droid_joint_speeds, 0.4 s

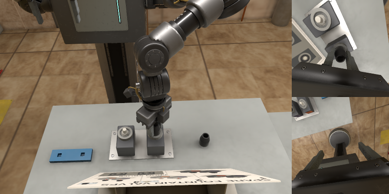R joints 154 18 -98 126 -56 55 -149, 299 -90 1219, 0 0 -100, 0 -100 0, 110. L joints 116 23 -125 101 -61 18 36, 536 208 954, 0 0 -100, -76 65 0, 34. Torso joints 707. Base. Camera 977 211 1581, -68 -4 -73, -2 100 -4

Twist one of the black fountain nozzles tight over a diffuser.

[0.01, 0.01, 0.01, 0.01, 0.01, 0.00, 0.02, 0.00, 0.02, 0.01, 0.02, 0.02, -0.03, 0.01, -0.16, 1.00, 0.000, 0.000, 0.000, 0.000]
